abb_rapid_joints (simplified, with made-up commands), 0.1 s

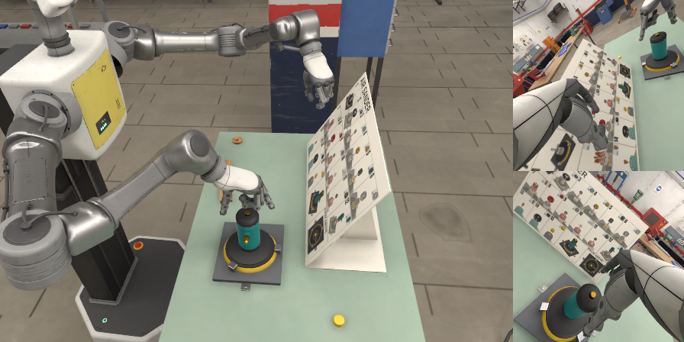R joints 60 78 -65 136 47 -66 72, 579 -244 186, 2 1 -100, 98 18 2, 73, tips 9 -10 133, 16 111 134, 7 47 81, -11 44 71. L joints 66 44 -37 92 79 -79 -5, 731 139 254, 0 0 -100, -54 84 0, 15, tips 16 -29 122, 18 -72 124, 7 -47 80, -11 -44 71. Torso joints 776. Base. Camera 729 -917 910, -13 74 -66, 99 14 -4
T_ROB_R: MoveAbsJ [60.0,77.6,-65.4,136.0,47.4,-66.4,71.6], v10, fine, tool0;
T_ROB_R: g_MoveTo 72.8;
T_ROB_R: Set_thumb [8.8,-9.7,133.1];
T_ROB_R: Set_index [16.2,111.5,134.5];
T_ROB_R: Set_middle [6.7,47.1,81.4];
T_ROB_R: Set_ring [-10.6,43.6,71.3];
T_ROB_L: MoveAbsJ [65.7,43.6,-36.7,91.6,79.4,-79.2,-4.6], v10, fine, tool0;
T_ROB_L: g_MoveTo 14.7;
T_ROB_L: Set_thumb [16.1,-28.7,121.8];
T_ROB_L: Set_index [17.9,-72.4,123.9];
T_ROB_L: Set_middle [6.9,-46.7,80.0];
T_ROB_L: Set_ring [-10.8,-43.7,71.3];
Set_torso [775.6];
Set_base [0.0,0.0,0.0];

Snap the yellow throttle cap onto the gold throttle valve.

T_ROB_R: MoveAbsJ [60.2,77.7,-65.3,136.0,47.7,-66.4,71.5], v10, fine, tool0;
T_ROB_R: g_MoveTo 71.5;
T_ROB_R: Set_thumb [9.1,-7.4,133.7];
T_ROB_R: Set_index [16.1,110.3,134.9];
T_ROB_R: Set_middle [6.6,46.9,81.1];
T_ROB_R: Set_ring [-10.6,43.6,71.4];
T_ROB_L: g_MoveTo 14.4;
T_ROB_L: Set_thumb [16.2,-28.6,121.8];
T_ROB_L: Set_middle [6.9,-46.8,80.2];
T_ROB_L: Set_ring [-10.9,-43.9,71.0];
